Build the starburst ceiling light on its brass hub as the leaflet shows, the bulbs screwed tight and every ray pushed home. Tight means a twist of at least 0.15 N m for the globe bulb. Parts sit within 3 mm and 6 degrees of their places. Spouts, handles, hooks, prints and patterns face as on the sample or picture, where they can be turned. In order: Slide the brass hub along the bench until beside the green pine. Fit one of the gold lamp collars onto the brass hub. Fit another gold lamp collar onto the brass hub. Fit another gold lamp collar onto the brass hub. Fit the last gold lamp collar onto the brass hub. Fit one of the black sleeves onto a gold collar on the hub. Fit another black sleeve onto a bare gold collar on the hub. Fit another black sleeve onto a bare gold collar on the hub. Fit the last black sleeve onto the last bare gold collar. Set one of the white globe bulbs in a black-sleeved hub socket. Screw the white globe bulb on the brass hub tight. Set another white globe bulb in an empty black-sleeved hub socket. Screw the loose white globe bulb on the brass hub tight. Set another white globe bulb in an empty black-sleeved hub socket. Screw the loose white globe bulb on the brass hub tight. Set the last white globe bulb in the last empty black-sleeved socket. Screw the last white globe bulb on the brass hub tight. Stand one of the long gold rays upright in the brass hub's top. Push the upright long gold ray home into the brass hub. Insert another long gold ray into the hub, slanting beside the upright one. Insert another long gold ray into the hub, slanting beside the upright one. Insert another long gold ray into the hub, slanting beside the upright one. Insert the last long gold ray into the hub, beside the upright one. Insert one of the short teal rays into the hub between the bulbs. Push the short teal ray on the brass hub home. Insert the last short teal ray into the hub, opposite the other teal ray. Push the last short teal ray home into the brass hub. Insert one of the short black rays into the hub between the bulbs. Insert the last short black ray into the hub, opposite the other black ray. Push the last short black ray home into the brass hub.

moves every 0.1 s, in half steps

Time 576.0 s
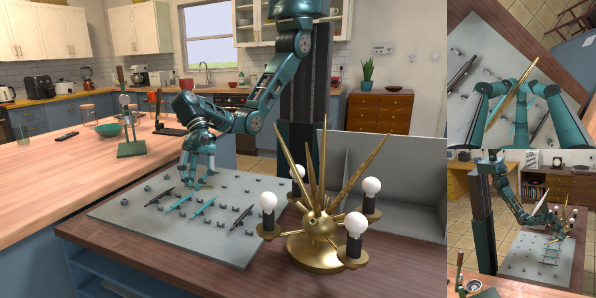C519 R477582434477586455406492532003t500483653i504502648m494503651e521557502

R564448483466480500500
R565448485467478502500
R565448487467476502500
R566448491469476502500
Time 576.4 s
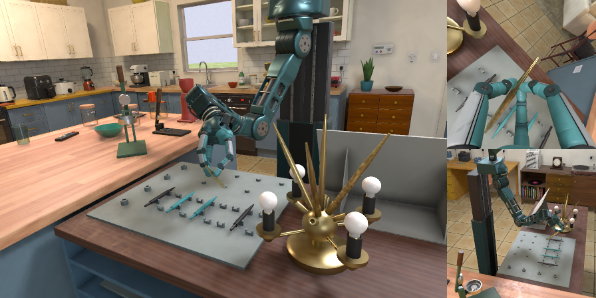C519 R491571430485572433402496519003t500483653i504502648m494503651e527563507

R565448493469474502500
R566450495470474504500
R566452497470474506500
R565454498470474506500
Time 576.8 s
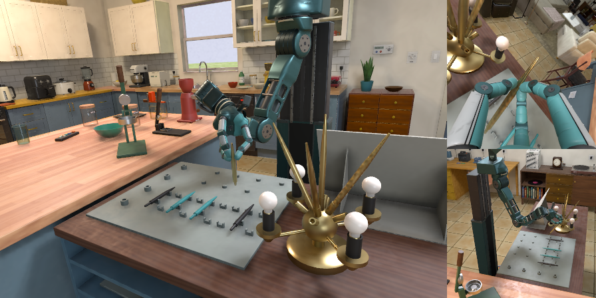C519 R505560429497555417400496501003t500483653i504502648m494503651e531566509

R563456498470472506500
R562460497470472506500
R561464495473472507500
R563466494473472507500
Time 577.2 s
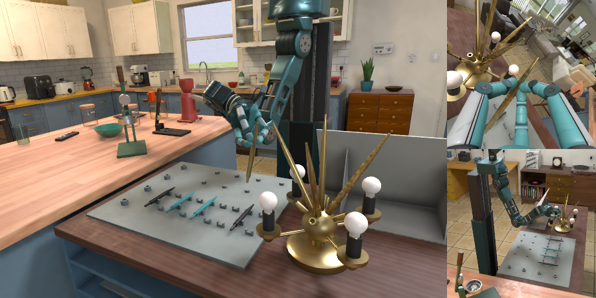C519 R519550428512537408402489483003t500483653i504502648m494503651e535568511

R565470493473470507500
R567476493473470507500
R569478492473470507500
R573482491474472504500
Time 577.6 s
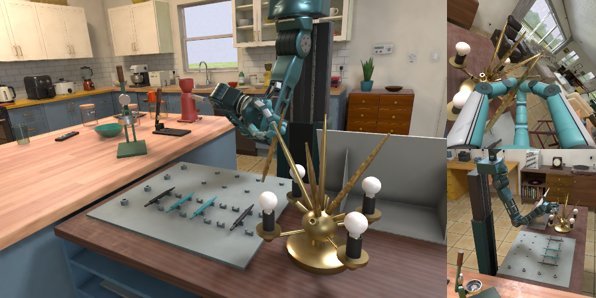C519 R534544427531519407409479466003t500483653i504502648m494503651e538570510

R575484492474472504500
R578482495472470505500
R579480497472470505500
R580482499472472505500
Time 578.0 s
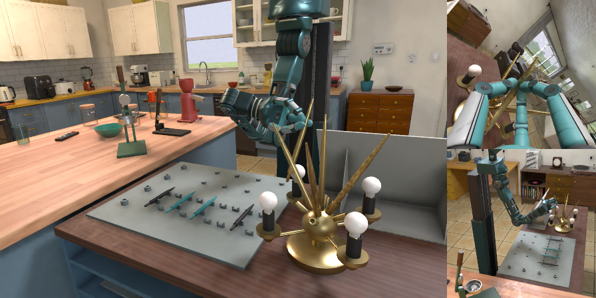C519 R551540426549502413418468453003t500483653i504502648m494503651e543571508

R578484502472472505500
R572492502474474504500
R560504497475478502500
R533522491484486501500
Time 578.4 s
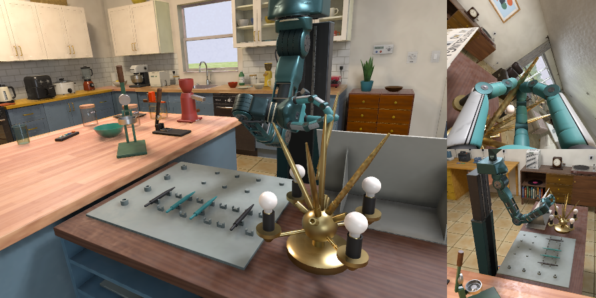C519 R566538426565488425429456446003t500483653i504502648m494503651e547571507

R508532487492492501500
R497524490
hold
hold
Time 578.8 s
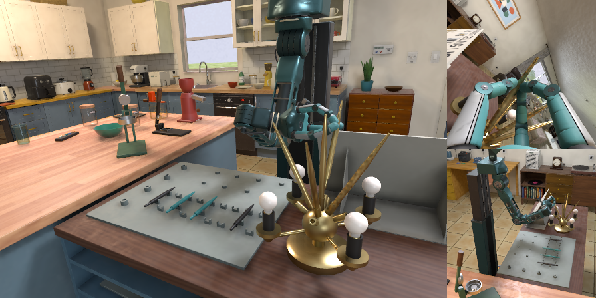C519 R567543424567485428431453445003t500483653i504502648m494503651e548571507

hold
hold
hold
R499504496498500501500
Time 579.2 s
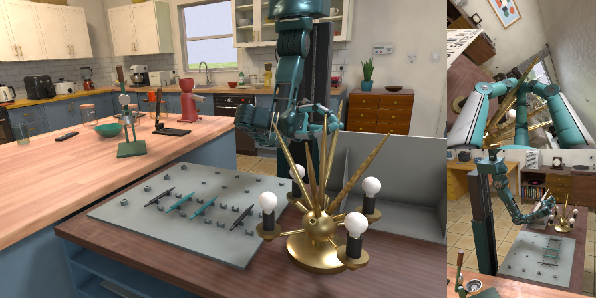C519 R567542424567485427431453445003t500483653i504502648m494503651e548571507

R498508494
R498510492497498499500
R498512492497498499500
R498510494
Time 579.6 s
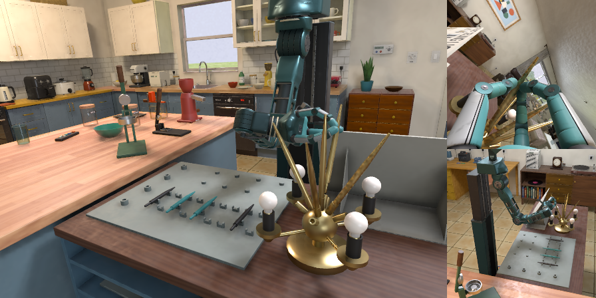C519 R567545422568484428431453445003t500483653i504502648m494503651e548571506

R496510495
R496508495
R497510497
R497510497
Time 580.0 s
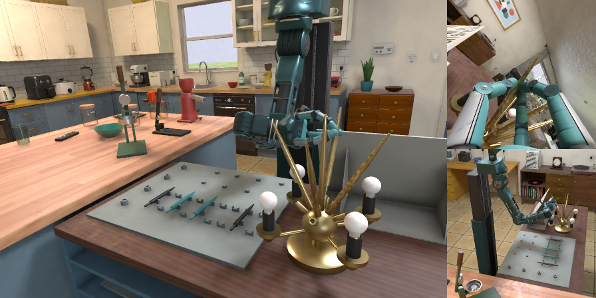C519 R566546422568483429431452445003t500483653i504502648m494503651e547571506

R496510495
hold
hold
hold
R496510495
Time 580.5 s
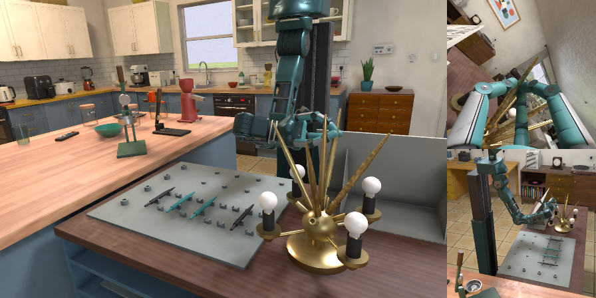C519 R566547422568483429431452445003t500483653i504502648m494503651e547571505

R495516491
R492520490
R492520490
R492522490503502501500
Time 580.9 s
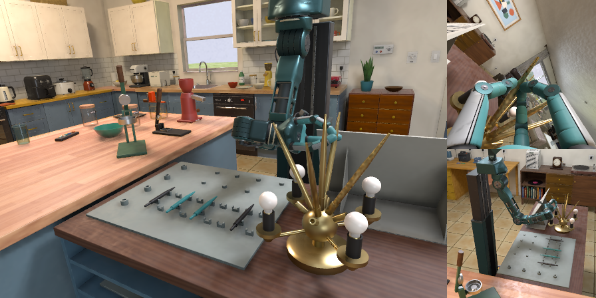C519 R565549421568483429431452445003t500483653i504502648m494503651e547571505

R492522490
R494520489
R494516489
R495516491504502501500
